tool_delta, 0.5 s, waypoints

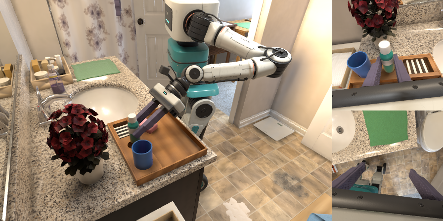R -265 194 1246, 0 100 0, -16 0 99, 128. L -100 423 493, -72 54 -44, -52 -1 85, 33. Base. Camera 514, 0 57 82, 100 0 0

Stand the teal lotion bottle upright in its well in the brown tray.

R500500500 L496503511500502500492 B500500500
